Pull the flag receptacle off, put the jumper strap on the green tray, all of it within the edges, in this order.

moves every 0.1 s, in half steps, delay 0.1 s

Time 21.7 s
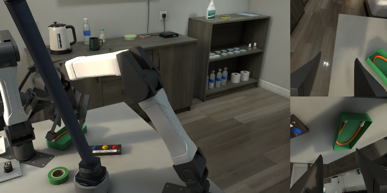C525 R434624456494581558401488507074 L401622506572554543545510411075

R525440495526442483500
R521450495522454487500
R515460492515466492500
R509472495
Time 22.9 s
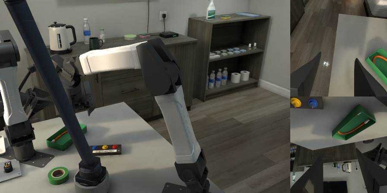C525 R441615455482574565404501473074 L401622506572554543545510411075

hold
hold
hold
hold
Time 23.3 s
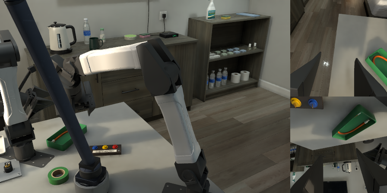C525 R441615455482574565404501473074 L401622506572554543545510411075

done
